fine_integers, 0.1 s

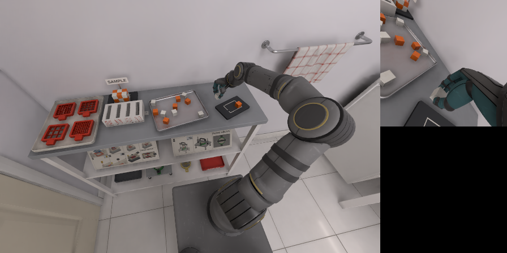R 548 -95 87, 0 0 -100, 96 27 0, 18, tips 13 24 104, 18 54 105, 3 54 105. Base. Camera 12 145 595, 58 -11 -81, -18 -98 0
54765,-9535,8733,-18891,-25035,-29,1804,1289,2371,10437,1800,5440,10535,324,5429,10511,0,0,0

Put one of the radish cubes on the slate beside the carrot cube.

52088,-15662,7512,-17556,-25990,-28,360,1379,3702,10052,1756,4618,10310,344,4892,10326,15,9,-3
